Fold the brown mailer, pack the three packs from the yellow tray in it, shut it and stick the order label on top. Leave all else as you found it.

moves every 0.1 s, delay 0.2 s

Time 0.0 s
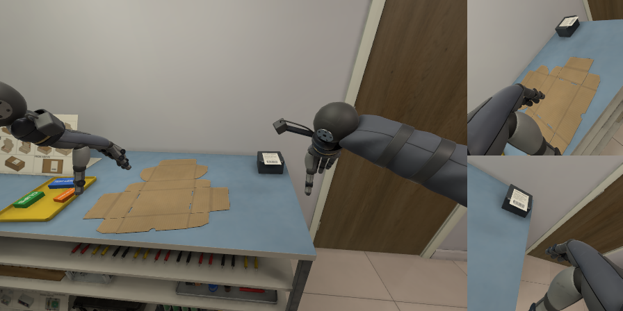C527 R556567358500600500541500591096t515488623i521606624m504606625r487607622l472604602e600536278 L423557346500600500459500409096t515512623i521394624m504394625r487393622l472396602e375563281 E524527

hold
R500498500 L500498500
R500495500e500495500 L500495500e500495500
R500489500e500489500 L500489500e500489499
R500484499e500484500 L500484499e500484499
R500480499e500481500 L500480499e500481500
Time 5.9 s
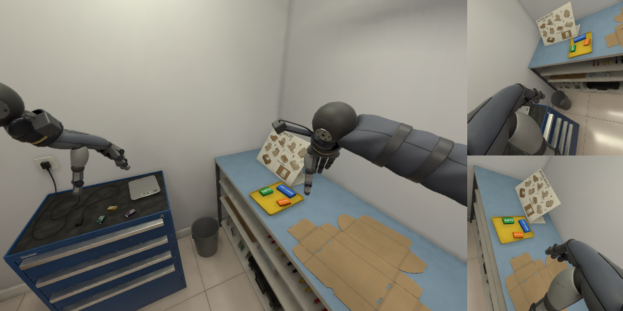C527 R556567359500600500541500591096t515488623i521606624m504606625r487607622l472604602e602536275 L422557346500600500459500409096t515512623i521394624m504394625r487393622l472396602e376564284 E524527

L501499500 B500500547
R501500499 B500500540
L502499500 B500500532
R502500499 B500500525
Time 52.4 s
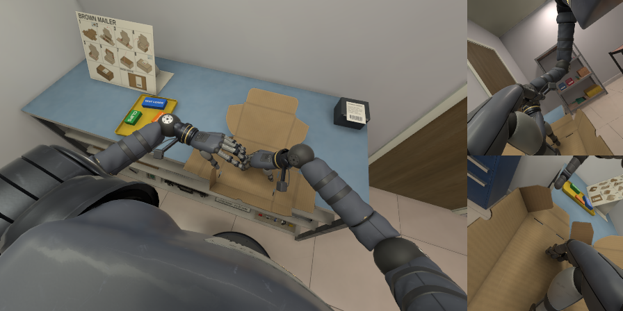C560 R525658328500600501409499542096t515488623i521606624m504606625r488607622l472604602e592609255 L498624320560573468431568526096t515513623i521396625m504394625r488393622l472396602e398602290 E526560

R501496497497500497500 L501504502501499502500t500488501i500511500m500513500r500511500l500509504
R506487498497501498500 L501505502501498504500t500489501m500513500r500512500
R515479498496503500500m500499500 L502506501502498505500t500486500i500507499m500513500r500511500
R528481497493508501500m499501499 L503507501502498506500t500487500i500509499m500513500r500511500l501506503
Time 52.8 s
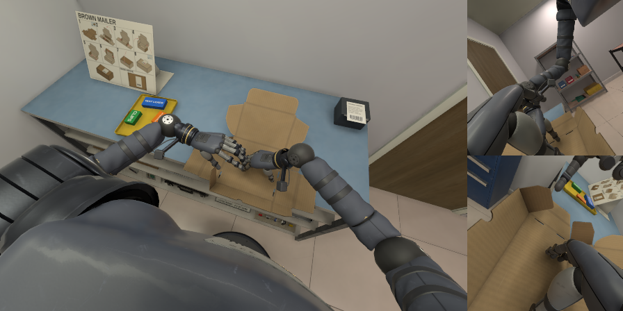C560 R525657327501600499409501542096t515488623i521606624m506606626r488607622l472604602e593609255 L498625320559574469430566526087t515505624i521404627m504402625r488400622l472401605e398601289 E526560

R538488496490512502500m498501499 L504508502502497506500t500487500i500512500m500512500r500512500l501513503
R539492497488514503500 L504509502502497507500t500493500i500512500m500511500r500512500
R535492497488514504500 L504510501503497507500t500495500i500505500m500505500r500505500l500508501
R530492498488514503500 L503510502503497507500t500496500i500503500m500503500r500505500l500504500
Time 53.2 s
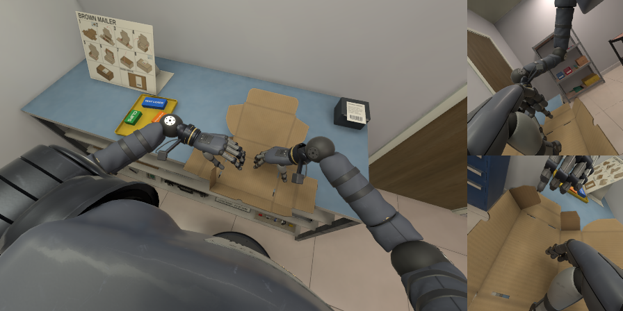C560 R538650326498599488416505553096t515488623i521606624m504606625r488607622l472604602e599605253 L499628321553580473423559524058t515490624i521417625m504417625r488415622l473413609e397600291 E526560

R528493498488514503500 L503509502502497507500i500502500
R526493498489514503500 L503509502502498507500t500496500i500503500m500501500l500502500
R525494499489514503500 L504510502503497507500t501486498i500509499m500505499
R522494499488514503500 L504510502503497507500t500496500i500502500m500501500
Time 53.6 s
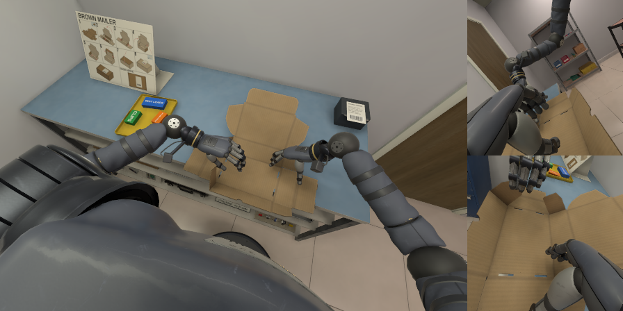C560 R551647324489595472428511569096t515488623i521606624m504606625r488607622l472604602e605603250 L500633322545586478416550523050t515486624i521421625m504421625r488421622l473419609e397599293 E526560

R521494499488514503500 L504509502502497507500t500502500i500498500m500499500e500496508
R520495500488514503500 L503509502502497507500
R518495500489514503500 L503509503503497506500
R517496500489514503500 L504510502503497506500
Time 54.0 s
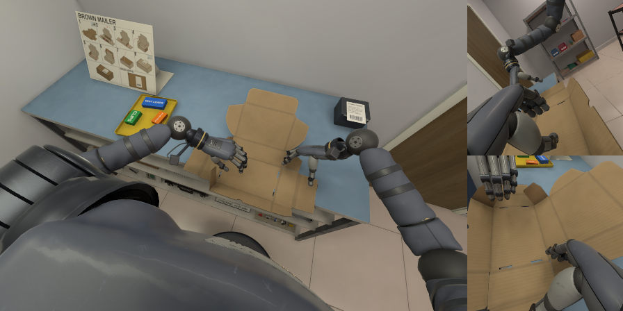C560 R560644323477589460443521580096t515488623i521606624m504606625r488607622l472604602e608601249 L502637323537592483411540521044t515481624i521423625m504422625r488421622l473419609e398598296 E526560

R516496500489514503500 L504509502502497507500
R516496501488514503500 L504509502502498507500
R515496502488514504500 L503510502503498507500
R513497502489514504500 L503510502503497507500
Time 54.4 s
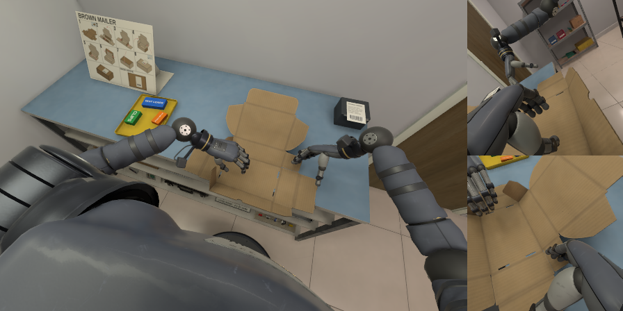C560 R567642323464580452460533585096t515488623i521606624m504606625r488607622l472604602e610599248 L503641324528595488406530518048t515484624i521422625m504421625r488421622l473419609e399598298 E526560

R512497502489514503500 L504509502502497507500
R511497503488514503500 L504509501502497507500
R509498504488514503500 L504510502503497507500
R508499505489514503500 L504510502503497507500
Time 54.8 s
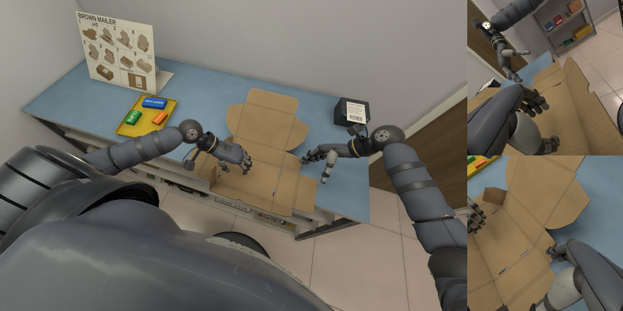C560 R572640324449569448476546585096t515488623i521606624m504606625r488607622l472604602e611598249 L504646325518598492403519515048t515484624i521422625m504421625r488421622l473419609e402600300 E526560

R507499506489514503500 L504510502502497507500
R505500507489514503500 L503509502502497507500
R502501509489514503500e499496508 L503509503503498506500
R499503511489514503500 L503508502502498505500
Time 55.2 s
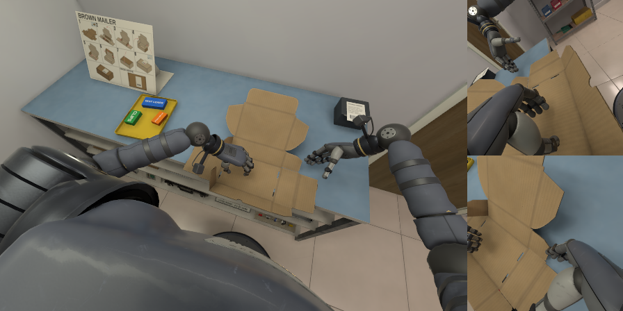C560 R574639326435557450491560580096t515488623i521606624m504606625r488607622l472604602e610597251 L505650326508600496401508511048t515484624i521422625m504421625r488421622l473419609e405603301 E526560

R496504514489513503500 L503507502502498505500
R492506516490511503500 L502505501502498504500
R491506515493509502500 L501504501501499503500
R493504509496505501500 L501502500
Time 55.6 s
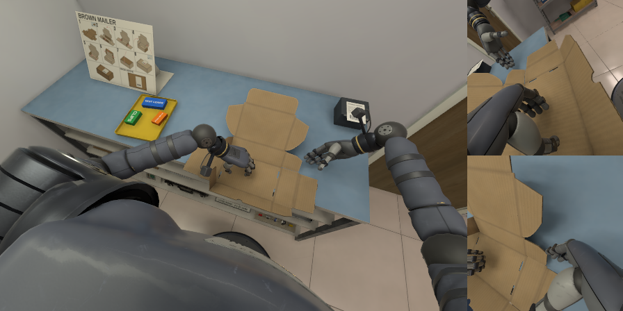C560 R573640332423546456503572569096t515488623i521606624m504606625r488607622l472604602e609596255 L506654328500600500400500508048t515484624i521422625m504421625r488421622l473419609e409605302 E526560

hold
hold
hold
hold
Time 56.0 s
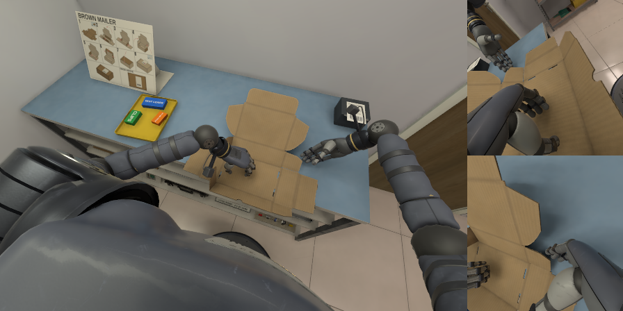C560 R571641335419542458506576565096t515488623i521606624m504606625r488607622l472604602e605596259 L506654328498600500400498508048t515484624i521422625m504421625r488421622l473419609e411606302 E526560

hold
L499499499
hold
hold
hold
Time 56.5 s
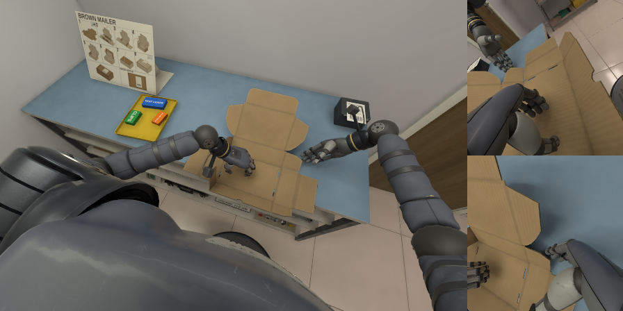C560 R571641335420542458506576565096t515488623i521606624m504606625r488607622l472604602e606596259 L506654327498600500400498508048t515484624i521422625m504421625r488421622l473419609e410606302 E526560

R495503502 L501507500
R489507503 L501514500
R484510504 L500515499
R484509503501500500500 L499511499
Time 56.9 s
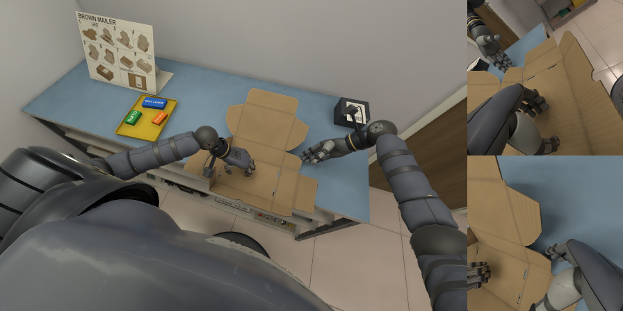C560 R569642336420542458506576565096t515488623i521606624m504606625r488607622l472604602e605596259 L506656327498600500400498508048t515484624i521422625m504421625r488421622l473419609e410606302 E526560

R489505492505499500500 L499508499m500500501
R494500480510499502500
R500497475514498503500 Li500498501
R501497477517497504500
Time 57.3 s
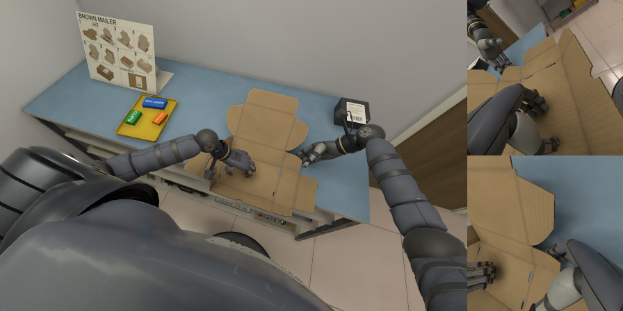C560 R564645334420544459505572569096t515488623i521606624m504606625r488607622l472604602e603599258 L507658327500600500400500508047t515485624i521423625m504422625r488421622l473419609e411607301 E526560

R498497483518496504500 Li500496501
R493497487518495503500 L497508500t500500501m501498501
R489497491518495503500 Li501495501
R486499493518496504500i501498501 Lt500500501m501497501
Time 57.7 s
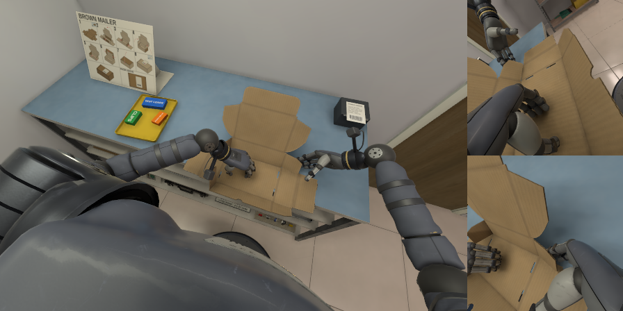C560 R563644326419549467498553585096t515488623i521607624m504606625r488607622l472604602e607604242 L507658328500600500400500508047t515485624i521424625m504423625r488421622l473419609e411607301 E526560

R482500497518495504500 L498508499500500502500t499500500i500495501
R479502500518495504500 Li500494501
R475501504517495504500 Lm500497501
R472501507516495504500i502499500 Li500493501
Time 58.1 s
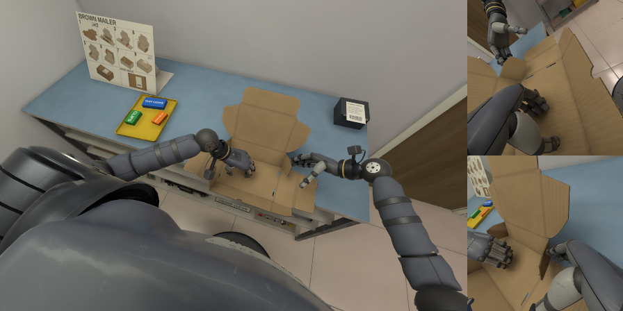C560 R557643323419553476490528595096t515488623i520605624m504606625r488607622l472604602e605609233 L507658328499600500400499507047t515484625i521424625m505422625r488421622l473419609e411607302 E526560

R470501509513495504500i502500500
R470503509509497504500 Lt499501500
R474507510506498504500i500502500 Li500493501m499498501
R482509508504498503500 Li501492501
